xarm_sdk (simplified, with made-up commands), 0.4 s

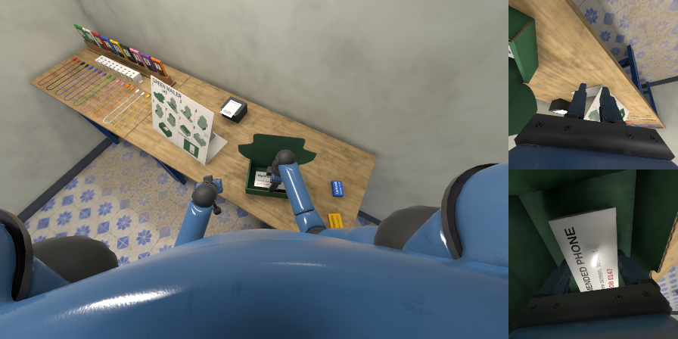R 438 -124 31, 2 14 -99, -98 21 1, 82. L 409 150 129, 55 6 -83, -11 99 0, 27. Base. Camera 92 -5 879, 44 -4 -90, -8 -100 0
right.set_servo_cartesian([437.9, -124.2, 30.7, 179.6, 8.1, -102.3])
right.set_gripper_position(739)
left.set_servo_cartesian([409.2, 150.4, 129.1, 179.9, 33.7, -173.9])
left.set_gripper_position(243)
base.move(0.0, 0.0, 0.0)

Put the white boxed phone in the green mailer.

right.set_servo_cartesian([437.8, -124.2, 19.9, 180.1, 8.2, -102.2])
right.set_gripper_position(847)
left.set_servo_cartesian([409.1, 150.5, 129.1, 179.9, 33.7, -173.9])
